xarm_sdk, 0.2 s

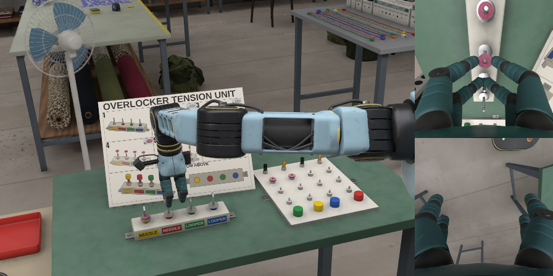R 361 -307 279, 0 0 -100, 0 100 0, 112, tips 19 -66 131, 19 66 131, -19 66 131, -19 -66 131. L 300 641 89, 0 0 -100, 96 29 0, 15, tips 19 17 131, 19 -14 131, -19 -6 130, -19 6 130. Base. Camera -801 492 770, 90 5 -42, 3 -100 -5
right.set_servo_cartesian([360.5, -306.9, 279.2, 180.0, -0.1, 180.0])
right.set_gripper_position(850)
right.move_thumb(18.6, -65.9, 131.2)
right.move_index(18.6, 65.7, 131.2)
right.move_middle(-18.6, 65.7, 131.2)
right.move_ring(-18.6, -65.7, 131.2)
left.set_servo_cartesian([300.4, 641.3, 89.1, -180.0, 0.2, 106.8])
left.set_gripper_position(118)
left.move_thumb(18.6, 17.4, 131.1)
left.move_index(18.6, -14.2, 131.0)
left.move_middle(-18.6, -6.3, 130.5)
left.move_ring(-18.6, 6.3, 130.5)
base.move(0.0, 0.0, 0.0)

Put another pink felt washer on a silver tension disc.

right.set_servo_cartesian([360.5, -306.9, 279.2, 179.9, -0.1, 180.0])
left.set_servo_cartesian([300.8, 641.2, 75.2, -180.0, 0.2, 106.8])
left.set_gripper_position(7)
left.move_thumb(18.6, 13.5, 130.0)
left.move_index(18.6, -7.5, 128.9)
left.move_middle(-18.6, -1.0, 128.3)
left.move_ring(-18.6, 1.0, 128.3)
base.move(-0.1, 0.1, 0.0)
